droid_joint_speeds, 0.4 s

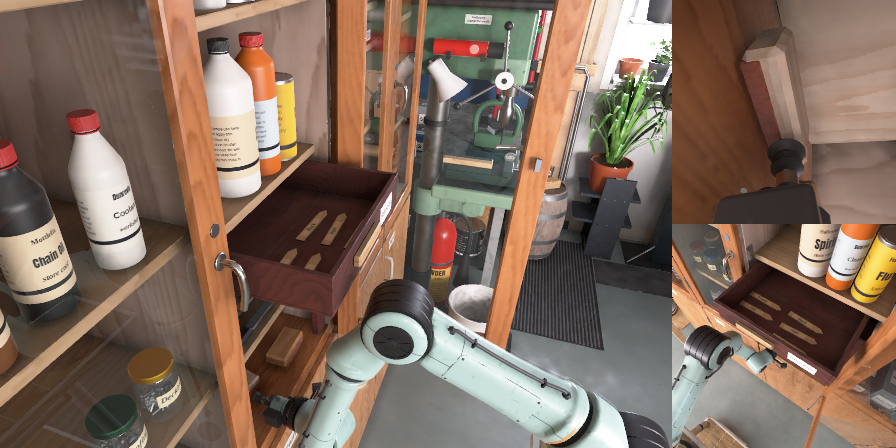R joints -3 57 4 107 18 -66 -100, 945 -101 970, 97 -17 -17, 17 0 99, 0. Camera 523 510 1856, 30 -80 -52, -94 -35 0

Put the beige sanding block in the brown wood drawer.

[0.01, 0.09, -0.02, -0.21, -0.03, 0.13, -0.02, 1.00]
